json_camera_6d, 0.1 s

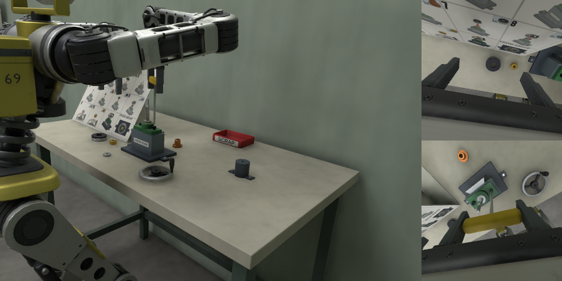R -177 -169 1027, -6 95 29, 43 29 -85, 83. L -384 -196 1229, -6 95 30, 75 24 -62, 110. Base. Camera 388, 6 -95 -30
{"right": {"position": [-0.177, -0.169, 1.027], "rotation": [0.898, -0.074, 0.433, 0.435, 0.291, -0.852], "gripper": 0.083}, "left": {"position": [-0.384, -0.196, 1.229], "rotation": [0.663, -0.183, 0.726, 0.746, 0.240, -0.621], "gripper": 0.110}, "base": [0.000, 0.000, 0.000]}

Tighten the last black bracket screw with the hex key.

{"right": {"position": [-0.177, -0.169, 1.028], "rotation": [0.610, -0.199, 0.767, 0.790, 0.228, -0.569], "gripper": 0.074}, "left": {"position": [-0.384, -0.196, 1.229], "rotation": [0.663, -0.183, 0.726, 0.746, 0.240, -0.621], "gripper": 0.110}, "base": [0.000, 0.000, 0.000]}
